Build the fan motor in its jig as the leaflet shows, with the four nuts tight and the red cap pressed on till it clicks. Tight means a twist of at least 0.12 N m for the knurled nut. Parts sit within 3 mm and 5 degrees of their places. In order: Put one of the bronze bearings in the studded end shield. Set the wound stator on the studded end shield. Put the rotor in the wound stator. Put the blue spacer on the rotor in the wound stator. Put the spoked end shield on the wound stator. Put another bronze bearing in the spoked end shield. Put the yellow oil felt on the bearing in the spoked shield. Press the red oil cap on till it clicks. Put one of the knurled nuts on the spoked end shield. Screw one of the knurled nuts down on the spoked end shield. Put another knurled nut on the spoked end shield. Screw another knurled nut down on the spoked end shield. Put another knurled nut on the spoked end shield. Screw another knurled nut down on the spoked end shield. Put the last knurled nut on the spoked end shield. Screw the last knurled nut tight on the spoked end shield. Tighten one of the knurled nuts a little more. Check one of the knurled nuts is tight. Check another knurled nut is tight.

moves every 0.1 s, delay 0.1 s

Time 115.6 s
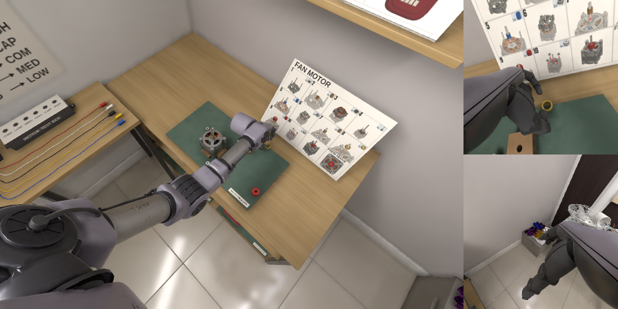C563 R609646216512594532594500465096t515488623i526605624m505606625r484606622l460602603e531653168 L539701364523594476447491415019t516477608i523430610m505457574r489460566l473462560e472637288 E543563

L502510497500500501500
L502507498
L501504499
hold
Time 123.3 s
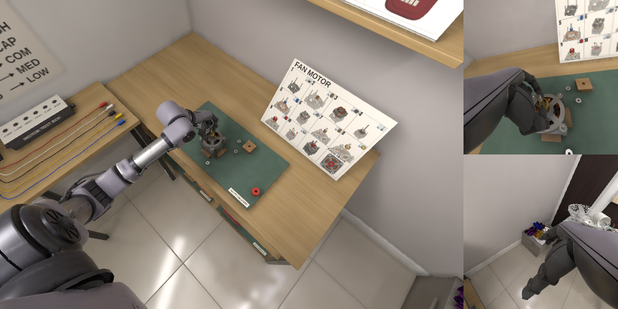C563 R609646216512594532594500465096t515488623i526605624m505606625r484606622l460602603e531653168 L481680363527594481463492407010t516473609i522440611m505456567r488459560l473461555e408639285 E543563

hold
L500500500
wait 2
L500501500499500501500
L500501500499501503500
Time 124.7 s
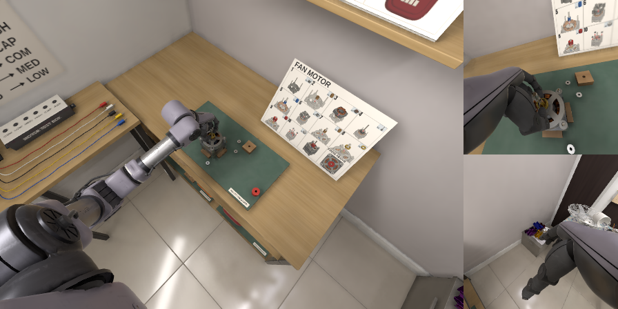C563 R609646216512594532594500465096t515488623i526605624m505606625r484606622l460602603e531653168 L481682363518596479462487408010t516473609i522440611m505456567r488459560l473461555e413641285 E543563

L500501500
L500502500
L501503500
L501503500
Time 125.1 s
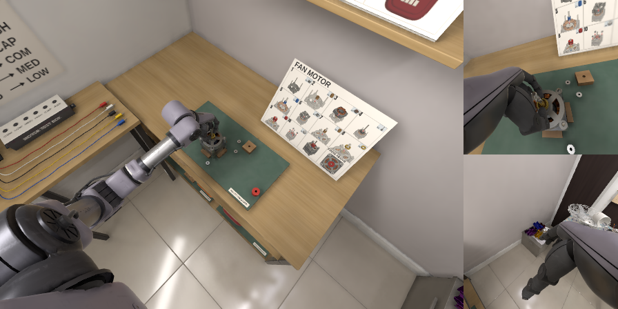C563 R609646216512594532594500465096t515488623i526605624m505606625r484606622l460602603e531653168 L481683363518596478462487408009t516473609i522440611m505456567r488459560l473461555e414641285 E543563

L500503500
L500503500
L500503500
hold
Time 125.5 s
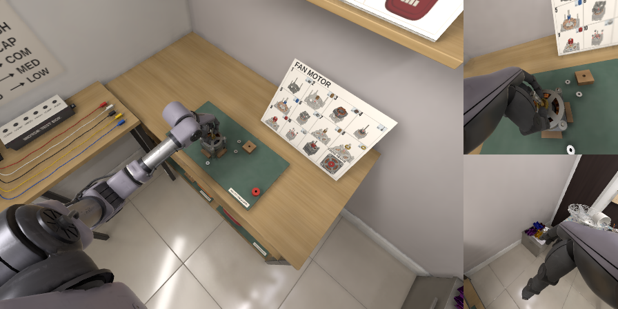C563 R609646216512594532594500465096t515488623i526605624m505606625r484606622l460602603e531653168 L481684363519596478462487408009t516473608i522440611m505456567r488459560l473461555e414642285 E543563

Lt500496499i500505497m500500501r500500501
Lt500495499
Li500506497m500500499r500499500l500500499
Lr500499498
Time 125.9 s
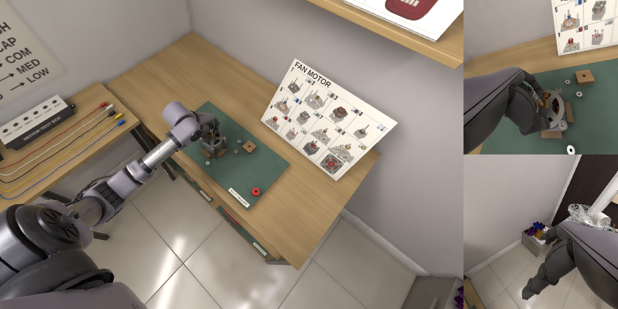C563 R609646216512594532594500465096t515488623i526605624m505606625r484606622l460602603e531653168 L481684363519596478462487408009t516473608i522440610m505456568r488459560l473461555e414642285 E543563

Lt500494499m500500498l500499498
Lm500500498r500500498
hold
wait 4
L499500499501499502500
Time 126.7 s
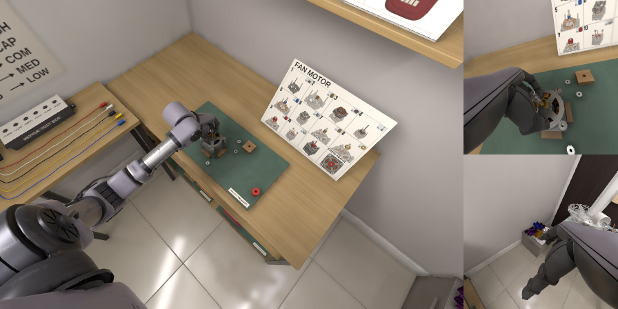C563 R609646216512594532594500465096t515488623i526605624m505606625r484606622l460602603e531653168 L481684363519596478462487408009t516473608i522441610m505456565r488458558l472460553e414642285 E543563

L500499499502499503500
L500499499502500504500t501495498
L500499500503500504500t501496498i500505498m500500501r500500501
L501499500503500504500m500500502l500501501
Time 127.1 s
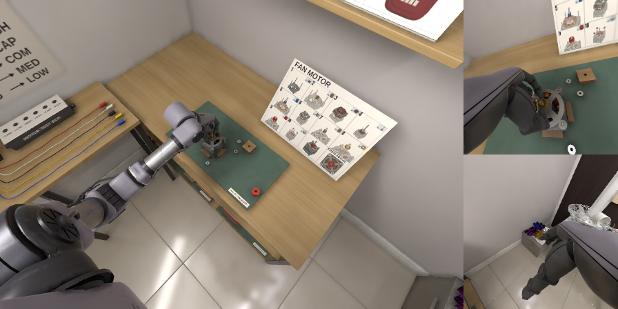C563 R609646216512594532594500465096t515488623i526605624m505606625r484606622l460602603e531653168 L481684363514597481463487408009t515473609i522441610m505456565r488458558l472460553e417643283 E543563

L501499499503500505500i500504498r500500502
L501499499503500505500m500500502l500501502
L501499500503500504500
L501500500502500503500
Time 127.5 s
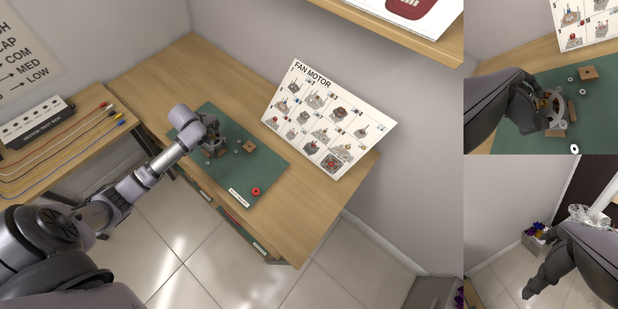C563 R609646216512594532594500465096t515488623i526605624m505606625r484606622l460602603e531653168 L481683363507599486464489407009t516473609i522441610m505456567r488458560l473462554e421645281 E543563

hold
hold
hold
L500501500
L500502500
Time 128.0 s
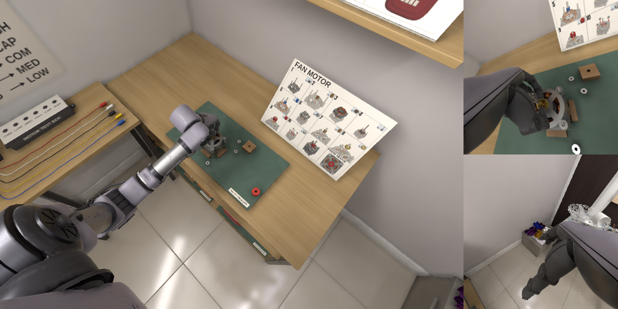C563 R609646216512594532594500465096t515488623i526605624m505606625r484606622l460602603e531653168 L481683363506599487464490407009t516473609i522441610m505456568r488458560l473462555e422645281 E543563

L500503500
hold
hold
Lt501497499i500503498
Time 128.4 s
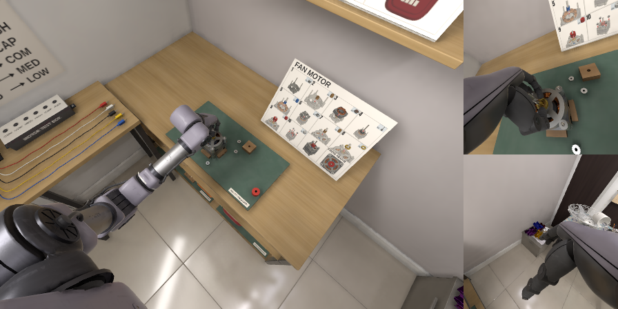C563 R609646216512594532594500465096t515488623i526605624m505606625r484606622l460602603e531653168 L481684363506599487464490407009t516472608i522440610m505456568r488458560l473462555e422645281 E543563

Lt500499500i500501500
Lt500501500i500499500
hold
Lt500502500i500499500
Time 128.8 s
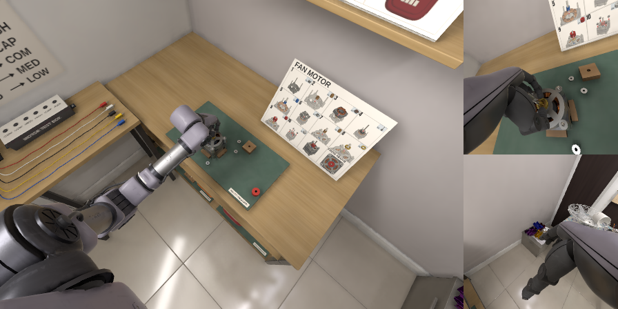C563 R609646216512594532594500465096t515488623i526605624m505606625r484606622l460602603e531653168 L481684363506599487464490407010t516473608i522439611m505456568r488458560l473462555e422645281 E543563

Li500499500
Lt500504500i500497500
Lt500507500i501493499m500500502r500501502l500500501
Lt500504500i501493499m500500504r500501504l500501503
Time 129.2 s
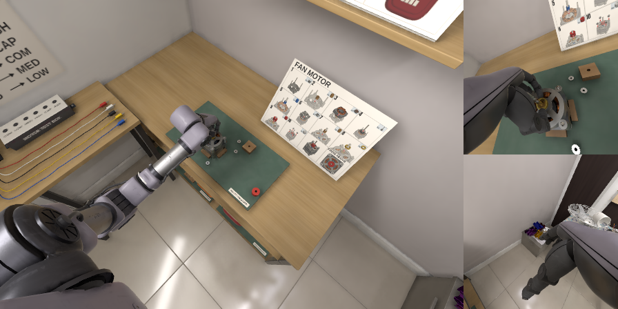C563 R609646216512594532594500465096t515488623i526605624m505606625r484606622l460602603e531653168 L481684363506599487464490407017t515478608i522436610m505456568r488459560l473462555e422645281 E543563

Lt500500501m500500505r500501505l500501504
L500494500t500497500
L500483500t500497500m500500502
L500472500500501500500t500503500i500495500m500500501r500500501l500500501
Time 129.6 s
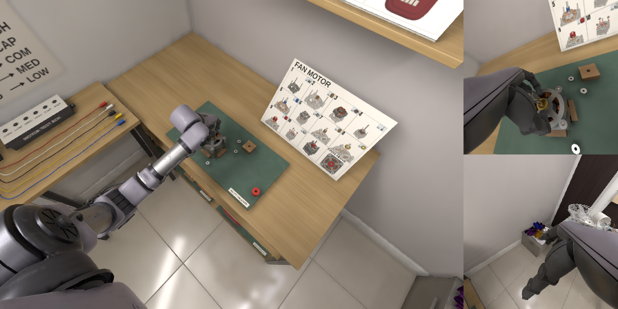C563 R609646216512594532594500465096t515488623i526605624m505606625r484606622l460602603e531653168 L481681363506599487464490407019t516477608i523431610m505456573r489459565l473463559e421645282 E543563

L501464499t500505500i501494500
L509470490498503498500m500500501
L522484477497508496500t500502500i500498500
L531496466496512494500
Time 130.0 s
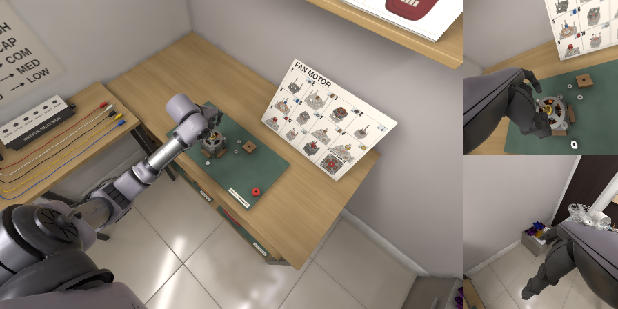C563 R609646216512594532594500465096t515488623i526605624m505606625r484606622l460602603e532653168 L484669359507599485460489409026t515482608i523425610m505456574r489459566l473463559e420643285 E543563

L534500463495512494500
L534500463495512494500
L535500463495513493500
L534501463495513493500
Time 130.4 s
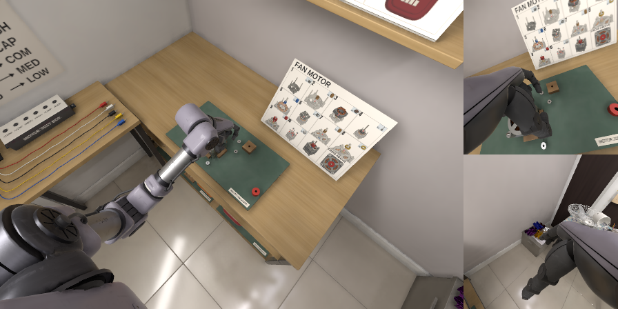C563 R609646216512594532594500465096t515488623i526605624m505606625r484606622l460602603e531653168 L499669343513597477443488419026t515482608i523425610m505456574r489459566l473463559e429648277 E543563

L532503465495513494500
L531509467495513494500
L527517471494512494500
L523527475494512495500
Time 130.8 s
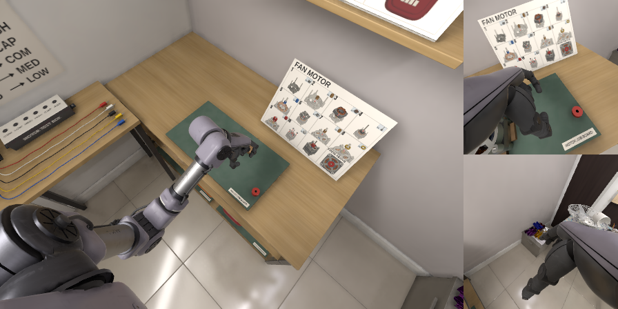C563 R609646216512594532594500465096t515488623i526605624m505606625r484606622l460602603e531653168 L514673326516593466426489434026t515482608i523425610m505456574r489459566l473463559e443652265 E543563

L519537480494512495500
L517542483493512495500
L515544485493512496500
L511535489496509497500
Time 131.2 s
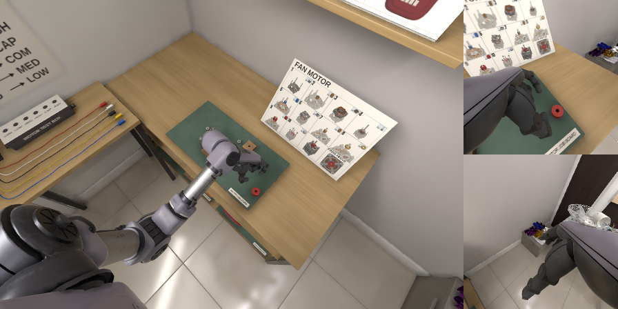C563 R609646216512594532594500465096t515488623i526605624m505606625r484606622l460602603e531653168 L523691317515587454414488451026t515482608i523425610m505456574r489459566l473463559e447652263 E543563

L505516495499504498500
hold
hold
hold
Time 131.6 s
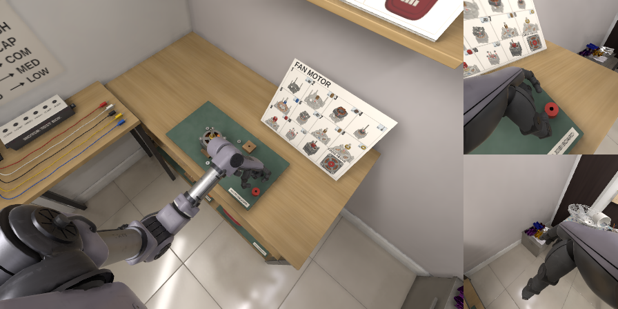C563 R609646216512594532594500465096t515488623i526605624m505606625r484606622l460602603e531653168 L524695316514587452412489454026t515482608i523425610m505456574r489459566l473463559e448652263 E543563

L500509495
L501517490
L501517489
L501513491
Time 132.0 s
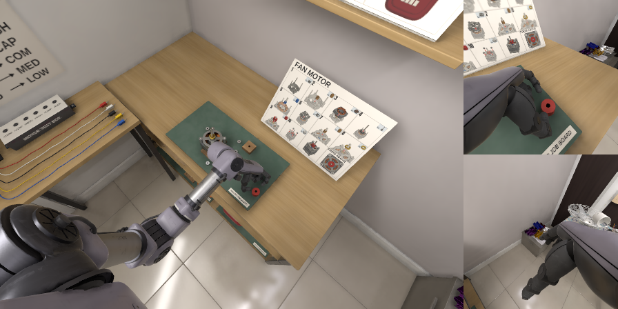C563 R609646216512594532594500465096t515488623i526605624m505606625r484606622l460602603e531653168 L524699313514587452412489454026t515482608i523425610m505456574r489459566l473463559e448652261 E543563

L501511494
L501509495
L501505497
hold
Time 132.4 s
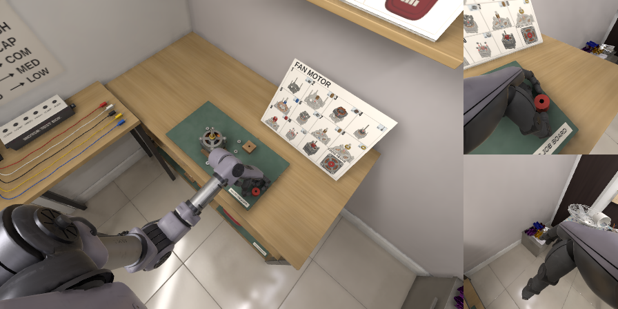C563 R609646216512594532594500465096t515488623i526605624m505606625r484606622l460602603e531653168 L524704311514587452412489454026t515482608i523425610m505456574r489459566l473463559e449653258 E543563

hold
hold
Lt500495500i500503500
Lt500494500i499505500
hold
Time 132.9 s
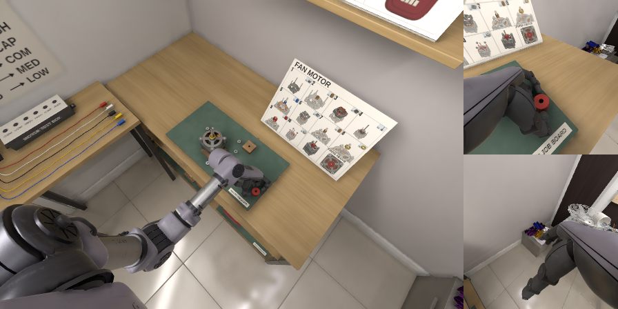C563 R609646216512594532594500465096t515488623i526605624m505606625r484606622l460602603e531653168 L525704311514587452412489454021t515478608i523428610m505456574r489459566l473463559e449653258 E543563

Li499505500
Li500505500
Lt500499500i500505500
Lt500498500i500505500
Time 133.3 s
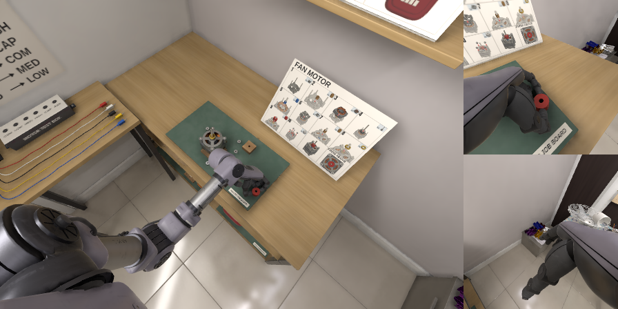C563 R609646216512594532594500465096t515488623i526605624m505606625r484606622l460602603e531653168 L525704311514587452412489454016t515476608i523433610m505456574r489459566l473463559e449653258 E543563

Lt500500499i500501499
Lt501498499i500503498m500500498r500500498l500500498
Lt501496498i500504497m500500497r500500497
L500497500t501495499i500505499m500500497l500500497
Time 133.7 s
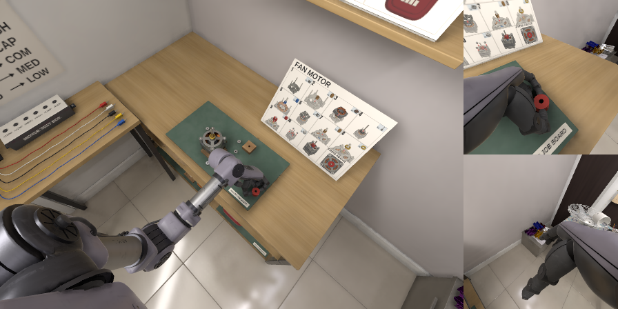C563 R609646216512594532594500465096t515488623i526605624m505606625r484606622l460602603e531653168 L525704311514587452412489454015t516475608i523435609m505456573r489459564l473463558e449653258 E543563

L500492500t500495499m500500497r500500497
L500485500i500505499m500500497r500500497l500500498
L500478500m500500497l500500498
L500480500m500500497r500499497l500500498
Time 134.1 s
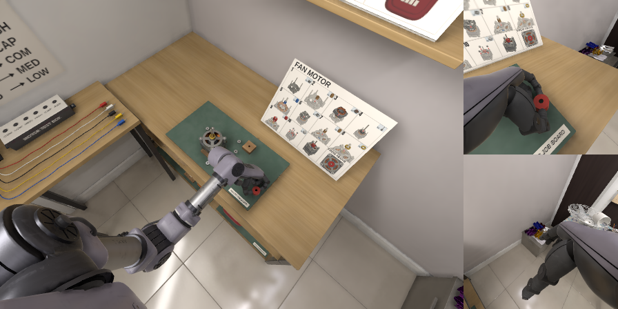C563 R609646216512594532594500465096t515488623i526605624m505606625r484606622l460602603e531653168 L525697311515587453412489454014t515475608i523435610m505456569r489459560l473463555e449653258 E543563

hold
L500498500m500500497r500499497l500499498
L500500500499500500500
Lm500500497r500499498l500499498
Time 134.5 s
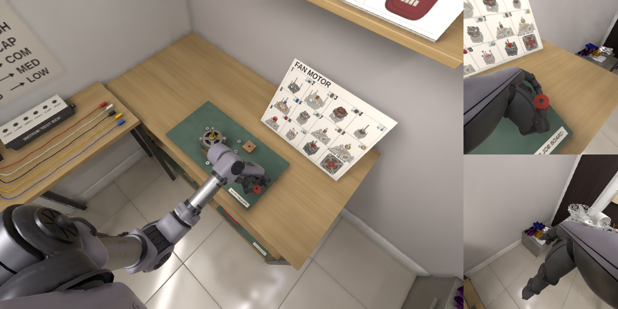C563 R609646216512594532594500465096t515488623i526605624m505606625r484606622l460602603e531653168 L525695310514587452412489454014t515475608i523435610m505456565r488458557l473462553e449653258 E543563

hold
L497489504500498500500
L491470510500493500500m500499499l500499499
L486457515500489500500
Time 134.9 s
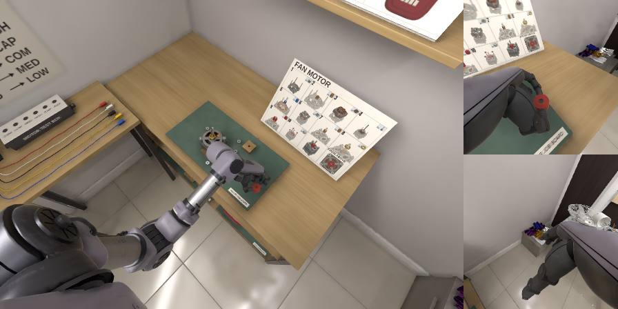C563 R609646216512594532594500465096t515488623i526605624m505606625r484606622l460602603e531653168 L523689313517587453414489449014t515475608i523435610m505456563r488457556l473461552e446653259 E543563

L484454516500489500500
L484458516500489500500
L483462519500489500500
L479470524499489500500
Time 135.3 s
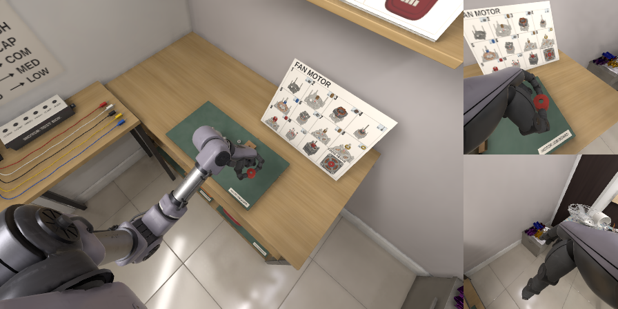C563 R609646216512594532594500465096t515488623i526605624m505606625r484606622l460602603e531653168 L516670320525587457425489435015t515475608i523435610m505455563r488457556l472461551e438652265 E543563

L474479529499489500500
L470488533500489500500
L468496536500489500500
L466500538500488500500
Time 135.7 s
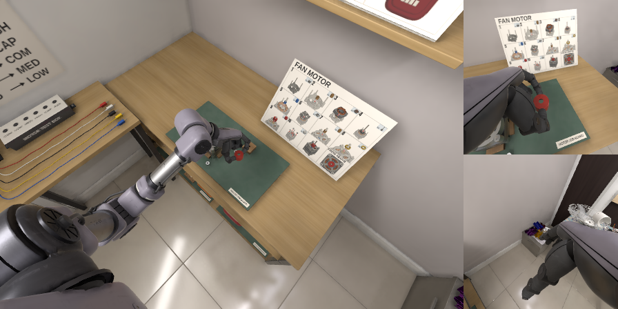C563 R609646216511594532594500465096t515488623i526605624m505606625r484606622l460602603e532653168 L505664333531587461435489425015t515475608i523435610m505455563r488457556l472461551e424648275 E543563

L466500538500488499500
L466500538500489499500
L466500538500489500500
L466500538500488500500
